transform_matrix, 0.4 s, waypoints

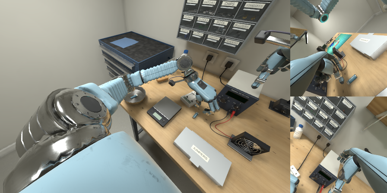R 598 -16 274, 0 0 -100, 100 0 0, 108, tips 16 23 126, 25 155 127, 7 155 127, -11 156 122, -28 156 103. L 507 70 75, 12 -3 -99, 0 100 -3, 29, tips 17 -66 127, 26 -111 127, 6 -112 128, -9 -63 72, -20 -60 62. Camera 100 58 485, 45 49 -75, 73 -68 0
right matrix: 0.000 1.000 -0.001 0.598 1.000 0.000 0.000 -0.016 0.000 -0.001 -1.000 0.274; gripper: 0.108; thumb: 0.016 0.023 0.126; index: 0.025 0.155 0.127; middle: 0.007 0.155 0.127; ring: -0.011 0.156 0.122; little: -0.028 0.156 0.103
left matrix: -0.992 -0.003 0.122 0.507 -0.007 1.000 -0.028 0.070 -0.122 -0.029 -0.992 0.075; gripper: 0.029; thumb: 0.017 -0.066 0.127; index: 0.026 -0.111 0.127; middle: 0.006 -0.112 0.128; ring: -0.009 -0.063 0.072; little: -0.020 -0.060 0.062

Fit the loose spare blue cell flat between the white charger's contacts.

right matrix: 0.000 1.000 -0.001 0.598 1.000 0.000 -0.001 -0.016 -0.001 -0.001 -1.000 0.274
left matrix: -0.993 0.011 0.120 0.507 0.007 0.999 -0.031 0.067 -0.120 -0.030 -0.992 0.016; index: 0.025 -0.112 0.127
